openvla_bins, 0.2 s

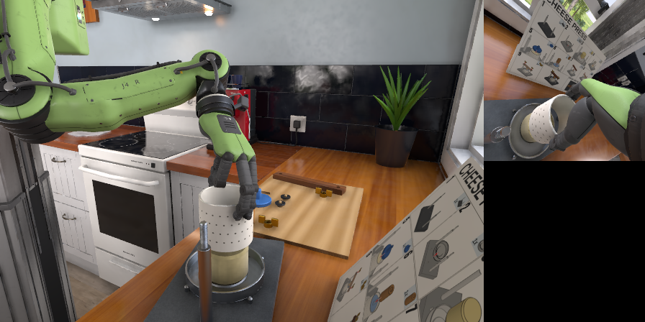R -26 63 475, -19 96 18, 55 26 -80, 84, tips 15 -1 124, 24 98 125, 6 98 125, -10 43 56. Base. Camera 373, 1 -96 -29

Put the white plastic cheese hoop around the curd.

127 134 129 130 126 128 183 128 128 128 128 128 128 128 128 128 128 128 128 128 128 128
